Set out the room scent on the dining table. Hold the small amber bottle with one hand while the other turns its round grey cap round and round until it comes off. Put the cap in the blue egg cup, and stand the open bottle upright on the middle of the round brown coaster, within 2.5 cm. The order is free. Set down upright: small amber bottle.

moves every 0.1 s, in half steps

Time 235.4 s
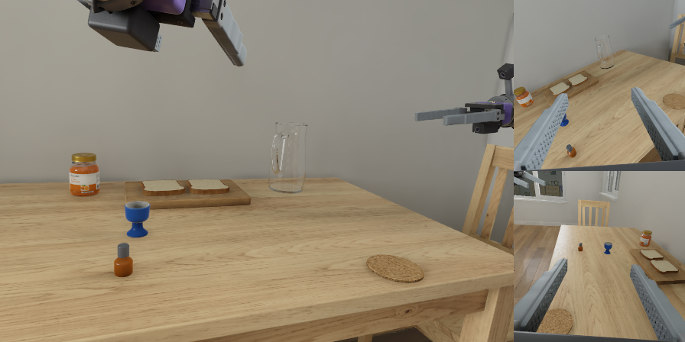C512 R586508434403515482482500598080e644437366 L484491347518524595597510479080e559429309

R500500500500500500468 L500500500500500500460
R490504495 L498504506499504508460
R473510488498498498500 L491512513497510522460
R455516483496498496500 L485520521493518538468
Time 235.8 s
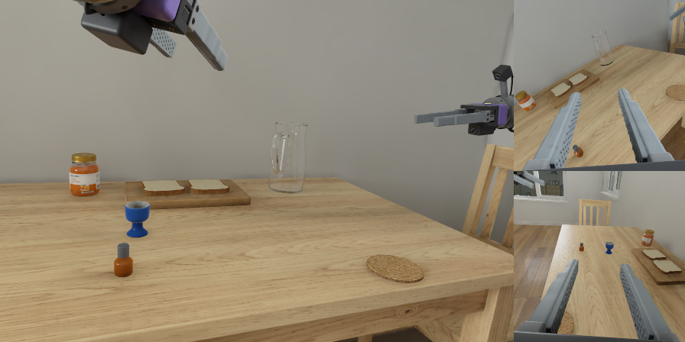C512 R584509433403516482482501598053e643437366 L483492348519527594595518475047e558429309

R443522478496496494500 L480528529492526552500
R432528471498496494500 L476534532492536564500
R420532468498496494500 L473538536493544572500
R410536464497494492500 L471542540495550574500
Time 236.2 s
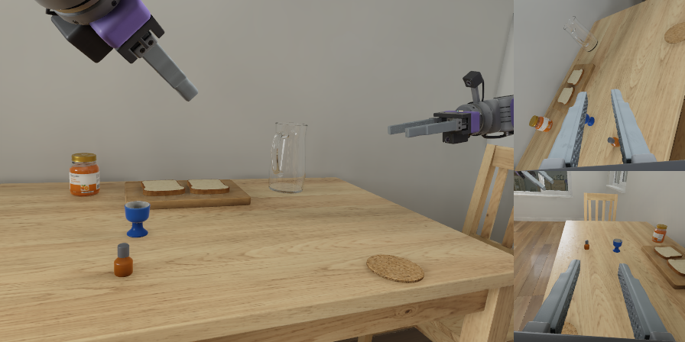C512 R566515426405520478478504597048e639437366 L477501357528545584561559448030e553430309

R401540459497494490500 L471542540495554574500
R395542457499494490500 L471542538497558572500
R393544457499494492500 L471544536499562570500
R393546457499494492500 L469544536501566568500
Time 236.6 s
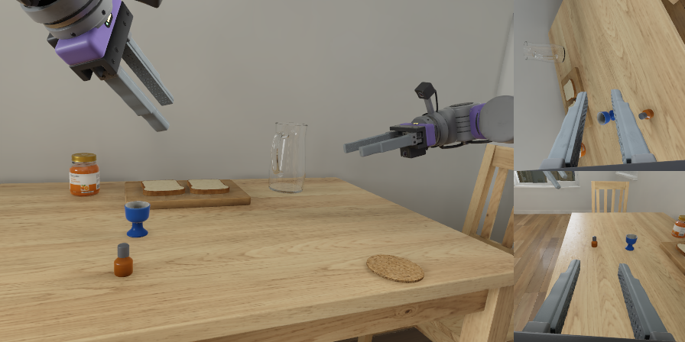C512 R542525416407526472474508596048e631440369 L471511365534564569494574433030e545432311

R393546459501494492500 L469544536501570568500
R393546459503496492500 L472546534504576564500
R393546459502498494500 L472548532504580560500
R391546458502498494500 L472548530504580558500
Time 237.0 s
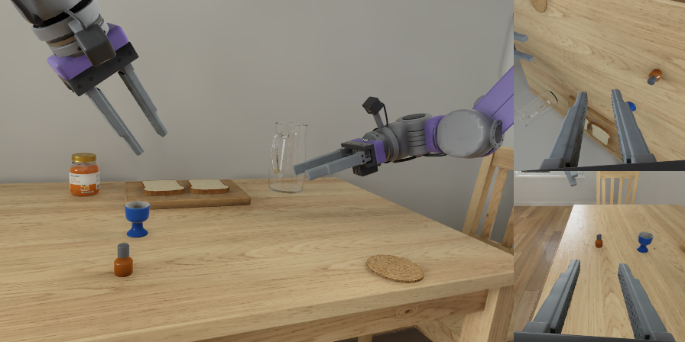C512 R518536407410531470471508595048e619446372 L464521373534580550428556460030e537435315

R391548458502498496500 L472548530504584556500
R394548461504500496500 L472550530502588554500
R394550461504502496500 L472552528503590550500
R394550463504502498500 L474554524501592546500
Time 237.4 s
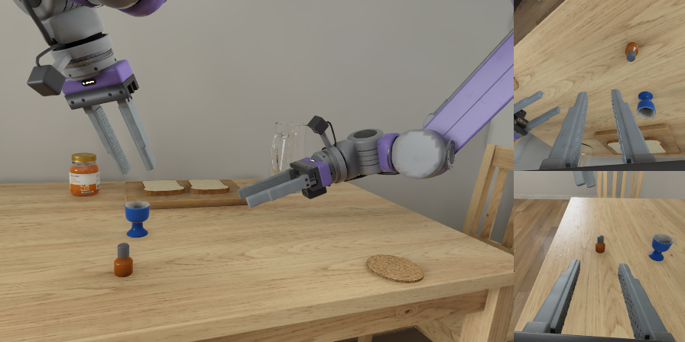C512 R497545399411534470471506595048e605454374 L459531378528590532404525513030e531439321

R398550465506502498500 L476556524499594544500
R408548470506504498500 L478556523499596540500
R418544472504506500500 L479556517496596536500
R428542475 L481554513494590532500
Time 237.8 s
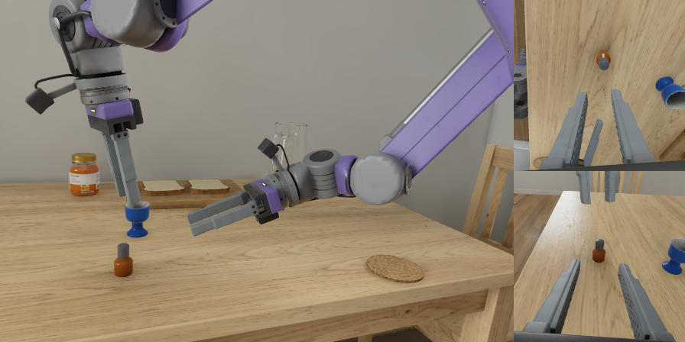C512 R474557391410536474474503596048e592465372 L453545384514598512441499581030e527444328

R437540480504504500500 L485550509494582526500
R449534484504504500500 L490542505493568520500
R461530487502504500500 L494536502493556516500
R470526492502504500500 L496528500495544512500
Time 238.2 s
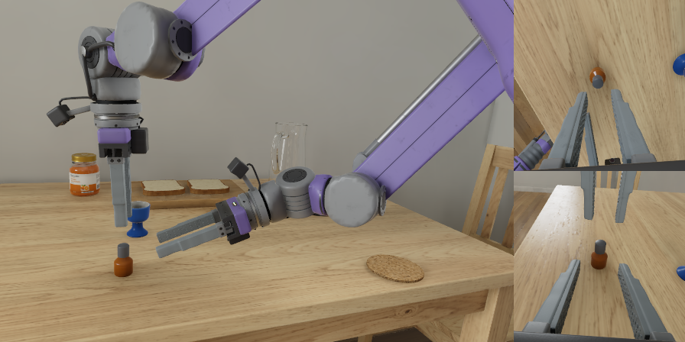C512 R464564388410536477476501597048e584474371 L451554385504600503483498599030e525446332

R478520497 L498518500495532508500
R486512497 L500510500496518506500
L500504500
hold
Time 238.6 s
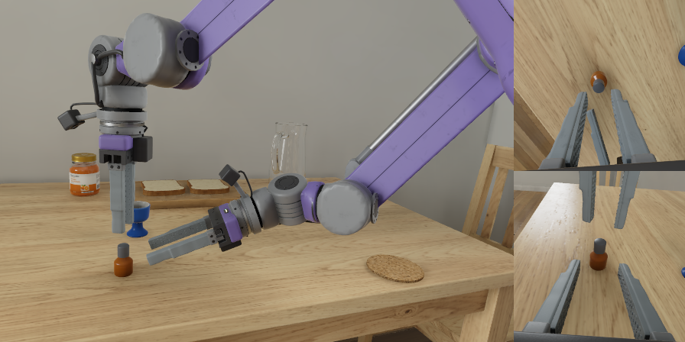C512 R460567387409536478477500597048e582478370 L451556384500600500499500600030e525447333

hold
R498500500 L500502500
R488506497 L500510500
R476512494 L500518500
R468518492 L500526500
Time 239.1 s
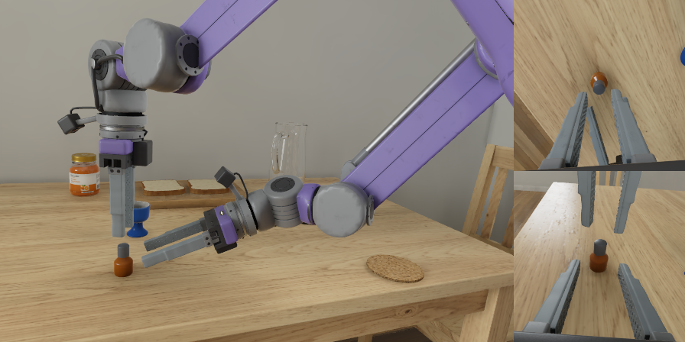C512 R458568386409536478477500597048e580480370 L451558384500600500499500600030e525448334

R465520490 L500530500
R465518490 L500528500
R468514492 L500524500
R478512495 L500518500
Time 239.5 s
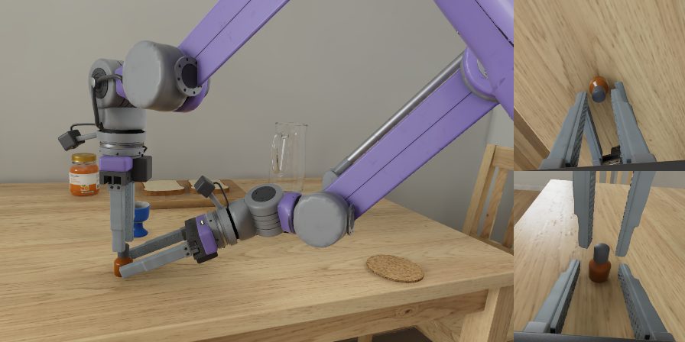C512 R450572384409536478477500597048e577486368 L451565384500600500499500600030e522450336

R486508497 L500512500500502500500
L500506500
R498500498
hold
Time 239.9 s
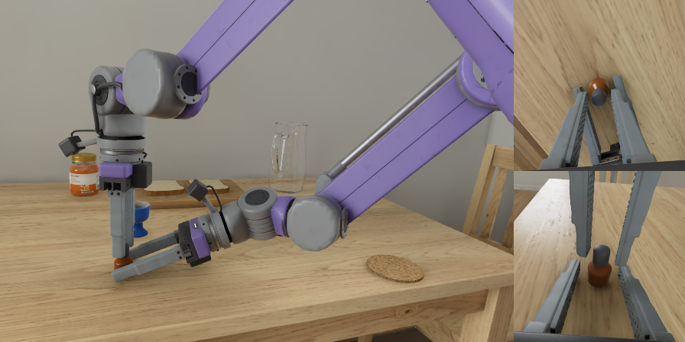C512 R448573384409536478477500597048e576488368 L451566384500600500500500600030e522451336

R500500500
R500500500500502500460 L500500500500500500471
R500500500500502500460
R500500500500500500460
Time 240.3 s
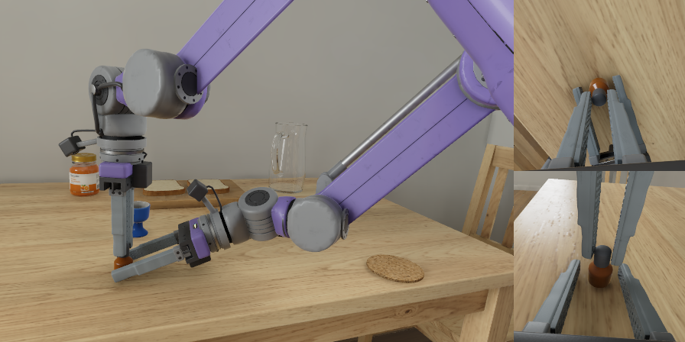C512 R448573384409536479478500597048e576488368 L451566384500600500500500600020e522451336

R500500500500500500460
R500500500500500500469
L500500500
L500500500500492500500
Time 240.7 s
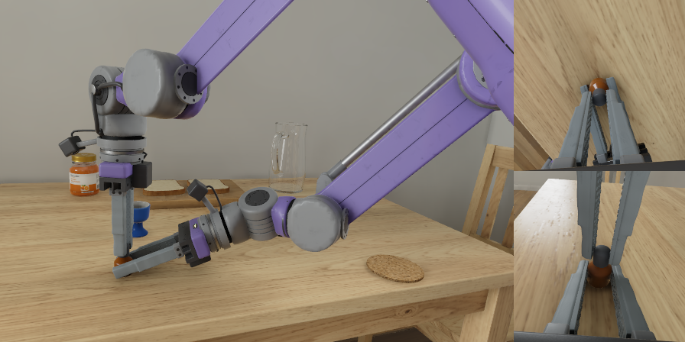C512 R448573384409536479478500597027e576488368 L451566384500600500500500600017e522451336

L500500500500450500500
L500500500502404500500
L500500500502386500500
L500500500500384500500
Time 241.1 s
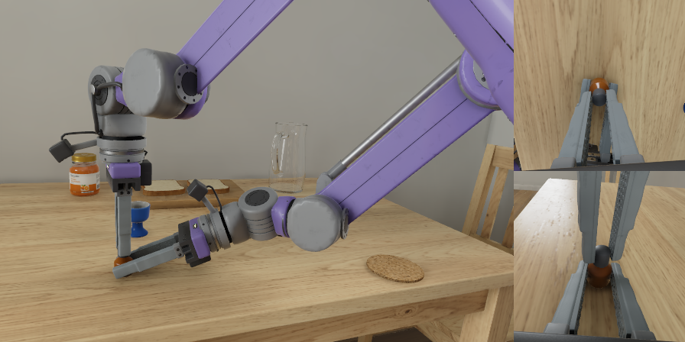C512 R448573384409536479478500597027e576488368 L451566384500600500443500582017e522450336

L500500502500384500500
L500500502500382500500
L500500502500382500500
L500500500500384500500
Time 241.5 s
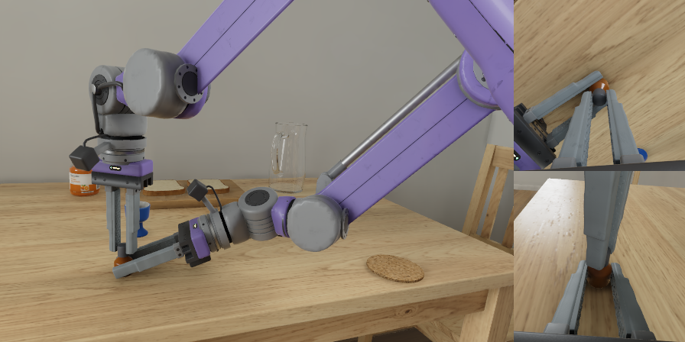C512 R448573384409536479478500597027e576488368 L451566384500600500402500518017e522450336

L500500500500384500500
L500500500502382500500
L500500502502382500500
L500500502500384500500
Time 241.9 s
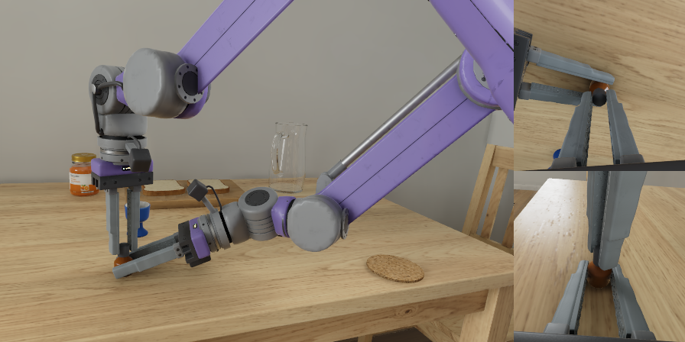C512 R448573384409536479478500597027e576488368 L451566384500600500432500426017e522450336

L500500502500384500500
L500500502502382500500
L500500500502382500500
L500498500502384500500
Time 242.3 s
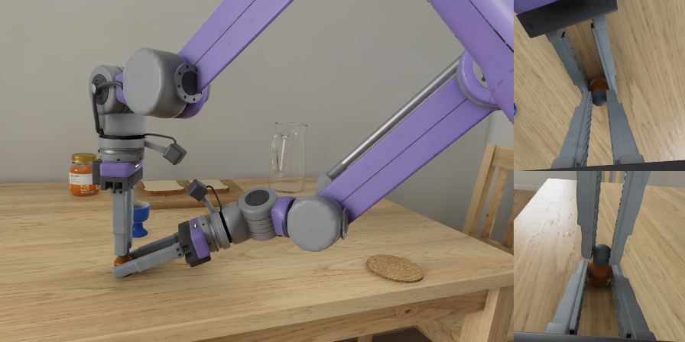C512 R448573384409536479478500597027e576488368 L451566384500600500515500401017e522450336

L500498500500384500500
L500498502500384500500
L500498502500382500500
L500496500502382500500
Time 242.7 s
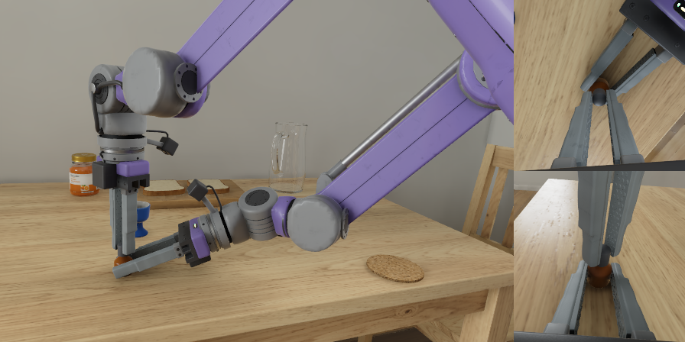C512 R448573384409536479478500597027e576488368 L451566384500600499587499450017e522450336

L500496500502384502500
L500496500500384500500
L500496500500382500500
L500496500500390500500
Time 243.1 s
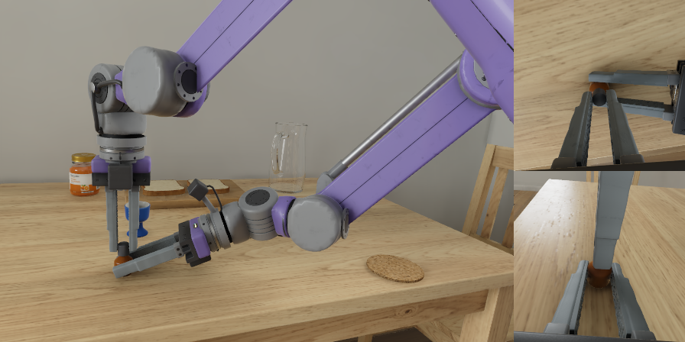C512 R448573384409536479478500597027e576488368 L451566384500600500593500537017e522450336

L500496500500434500500
L500496500500478500500
hold
hold
L500496502500500500510
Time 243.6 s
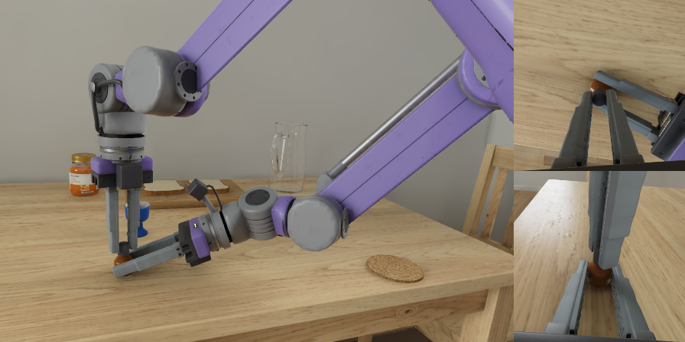C512 R448573384409536479478500597027e576488368 L451565384500600500578500562017e522450336

hold
hold
L500498500
L500500498502508500500
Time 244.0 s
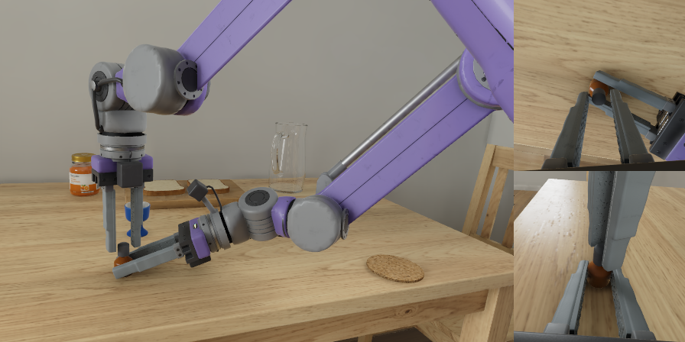C512 R448573384409536479478500597027e576488368 L451565384500600500578500562027e522450336

L500500500502548500500
L500500500500592500500
L500500500500612500500
L500500500500614500500
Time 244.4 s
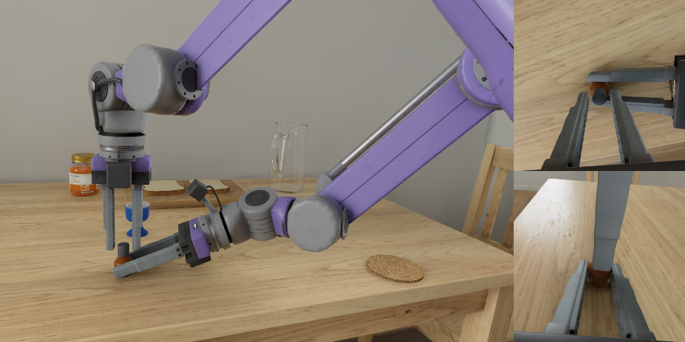C512 R448573384409536479478500597027e576488368 L451565384500600500598500520027e522450336

L500502500500614500500
L500502500500616500500
L500500500500616500500
L500500500500614500500
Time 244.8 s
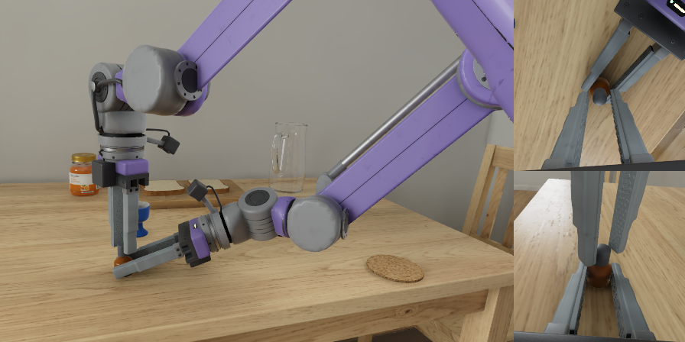C512 R448573384409536479478500597027e576488368 L451565384500600500577500437027e522450336

L500500500500614500500
L500500500500614500500
L500500500500616500500
L500500500500616500500
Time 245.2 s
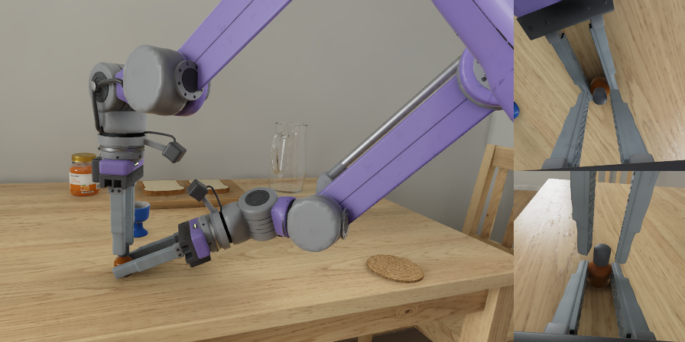C512 R448573384409536479478500597027e576488368 L451565384500600500490500401027e522450336

L500500500500614500500
L500500500500614500500
L500500500500616500500
L500500500500616500500
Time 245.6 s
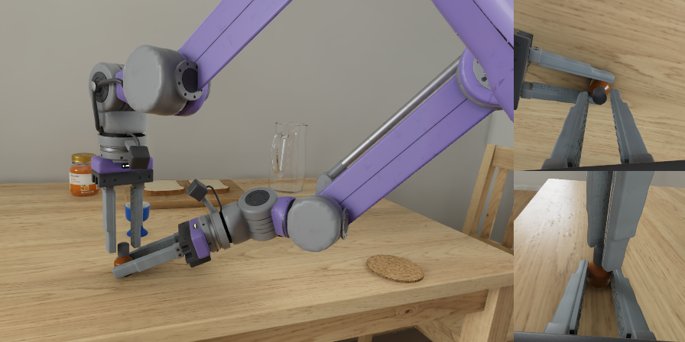C512 R448573384409536479478500597027e576488368 L451565384500600500417500445027e522450336

L500500500500614500500
L500500500500614500500
L500500500500614500500
L500500500500606500500
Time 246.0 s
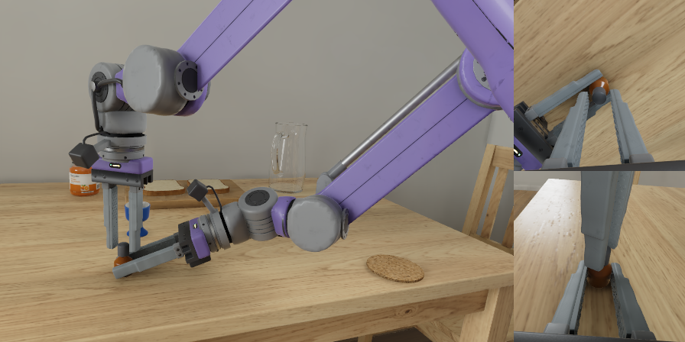C512 R448573384409536479478500597027e576488368 L451565384500600500404500529027e522450336

L500500500500566500500
L500500500500524500500
hold
hold
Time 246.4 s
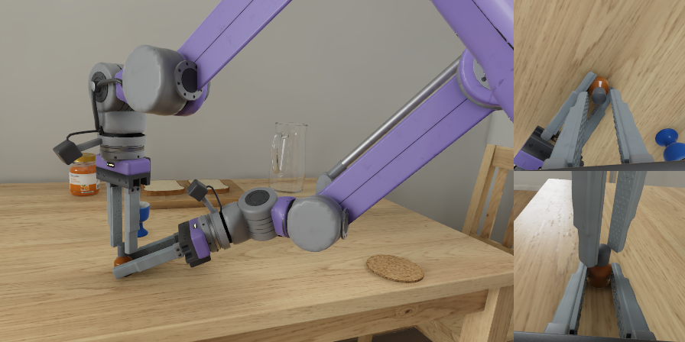C512 R448573384409536479478500597027e576488368 L451565384500600500417500556027e522450336

L500500500500498500473
hold
L500500500500500500500
hold
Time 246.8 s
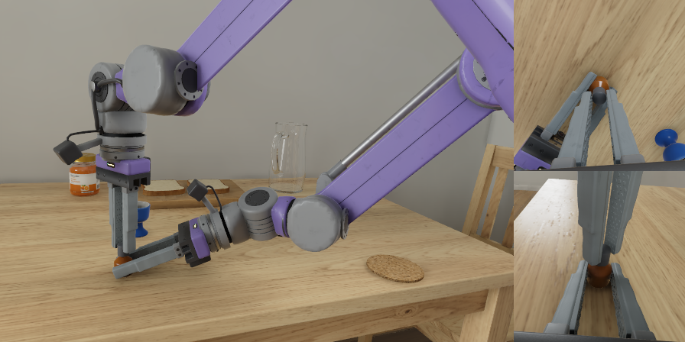C512 R448573384409536479478500597027e576488368 L451565384500600500417500555018e522450336

L500500500500492500500
L500500500500452500500
L500500500500408500500
L500500500500388500500
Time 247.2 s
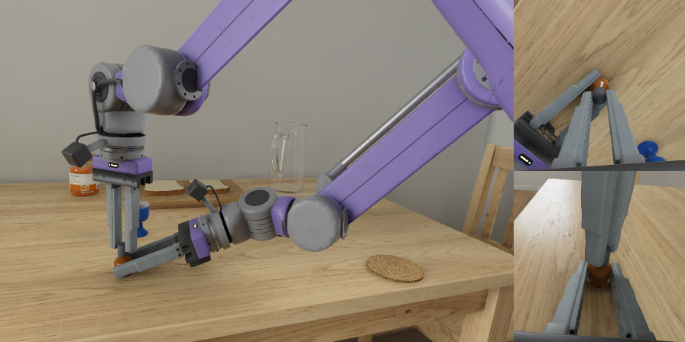C512 R448573384409536479478500597027e576488368 L451565384500600500402500522017e522450336

L500500500500386500500
L500500500500386500500
L500500500500386500500
L500500500500384498500
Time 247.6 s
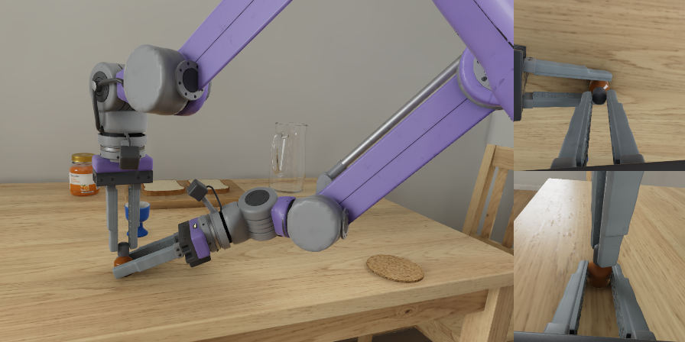C512 R448573384409536479478500597027e576488368 L451565384499600500421499439017e522450336

L500500500500384498500
L500500500500386500500
L500500500500386500500
L500500502502384500500
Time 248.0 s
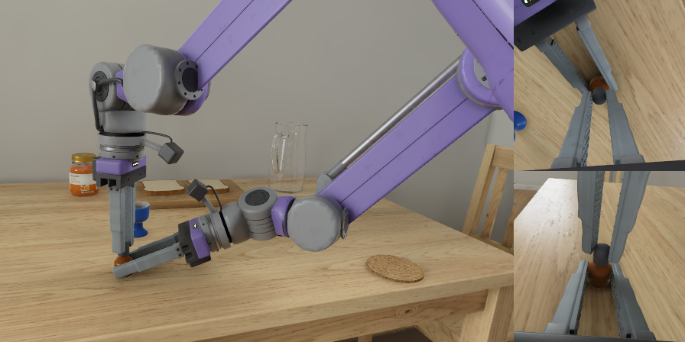C512 R448573384409536479478500597027e576488368 L451565384500600499496499400017e522450336

L500500502502384500500
L500500500502386500500
L500498500502386500500
L500498502500384500500
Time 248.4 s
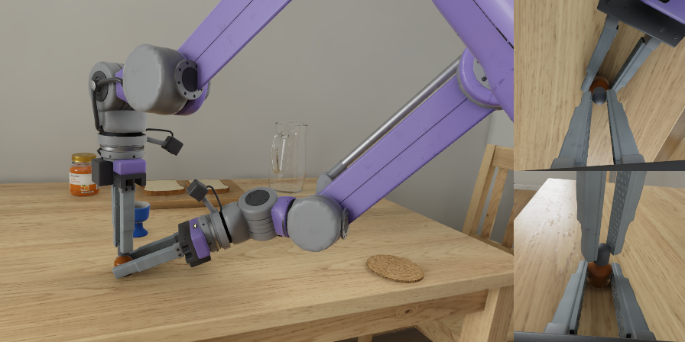C512 R448573384409536479478500597027e576488368 L451565384500600500575500434017e522450336

L500498502500384500500
L500496502502386500500
L500496500502386502500
L500496500500386502500
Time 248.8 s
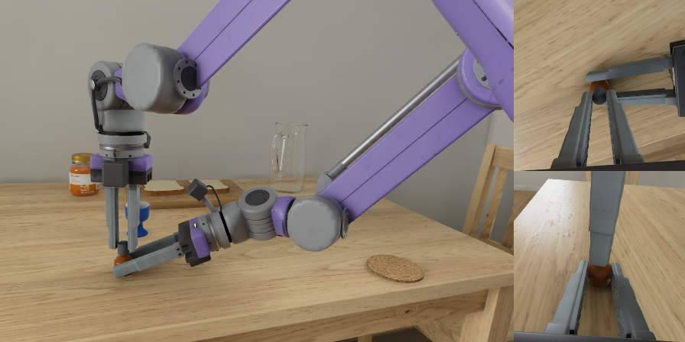C512 R448573384409536479478500597027e576488368 L451565384500600500599500516017e522450336

L500496502500392500500
L500496502502434500500
L500498500502478500500
L500500500500496500500
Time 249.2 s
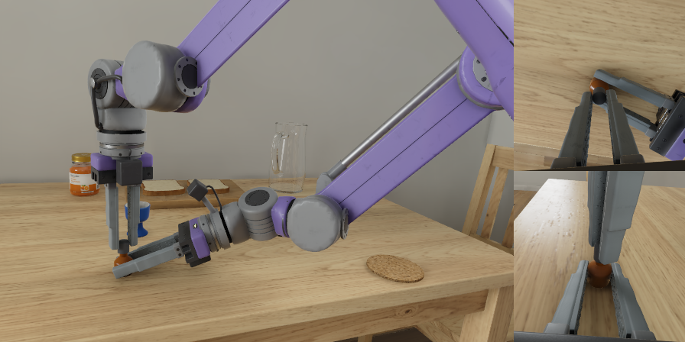C512 R448573384409536479478500597027e576488368 L451564384500600500578500562017e523450335

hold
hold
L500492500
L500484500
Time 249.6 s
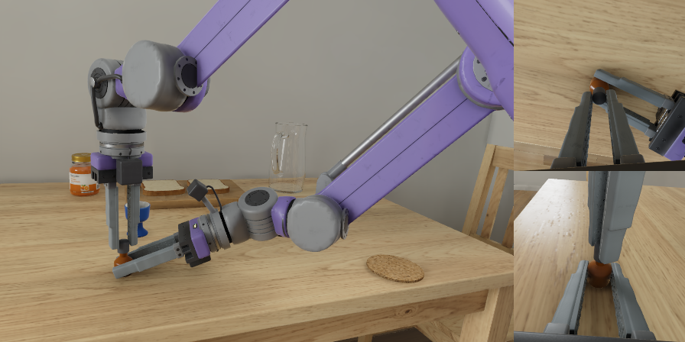C512 R448573384409536479478500597027e576488368 L451563384500600500578500563017e523449335

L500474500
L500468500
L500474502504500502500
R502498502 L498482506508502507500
